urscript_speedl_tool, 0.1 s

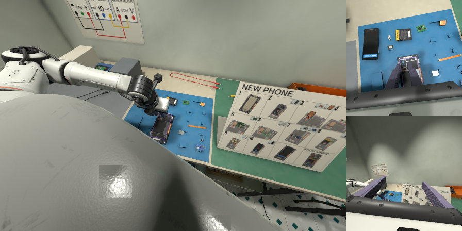R 369 53 -34, -20 7 98, 94 31 16, 128. L -66 465 355, 11 93 35, 96 -1 -28, 28. Base. Head 35 53. Camera 523, 0 80 60, 100 0 0

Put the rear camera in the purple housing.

speedl(in_tool([0.000, 0.000, 0.000, 0.00, 0.00, 0.00]), a=5) # right
rq_move(0) # right
speedl(in_tool([0.068, 0.073, 0.013, -0.40, -0.27, 1.13]), a=5) # left
rq_move(200) # left
set_base([0.000, 0.000, 0.00])
set_head([0.00, 0.00])
